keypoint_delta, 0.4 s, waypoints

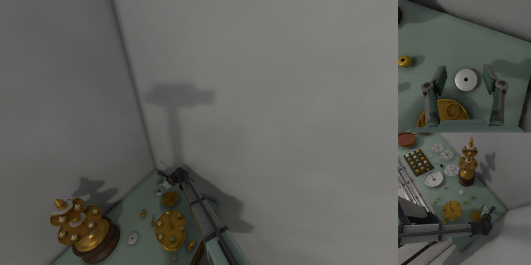R -288 835 563, -77 64 4, 6 1 100, 64. Base. Camera 909, 0 56 83, 100 0 0

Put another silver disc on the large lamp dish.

R499554501500500500500500500 B500500500
